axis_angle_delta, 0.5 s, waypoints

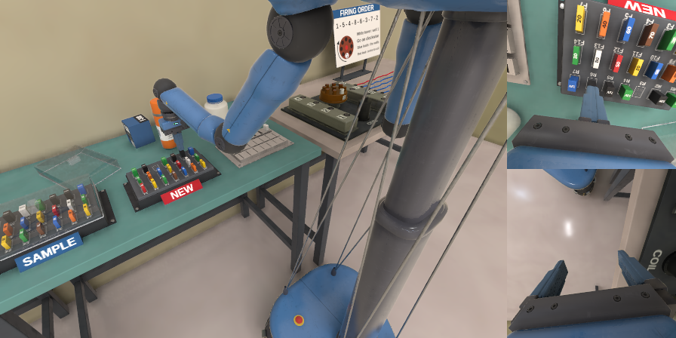R 212 -555 47, 0 0 -100, 97 24 0, 94. L 594 339 97, 0 0 -100, 0 100 0, 0. Base. Camera -300 568 614, 68 -42 -60, -56 -82 -6

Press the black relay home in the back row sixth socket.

right position: 0.0 0.0 0.0
left position: -0.1 0.0 -2.3
base: 0.0 0.0 0.0
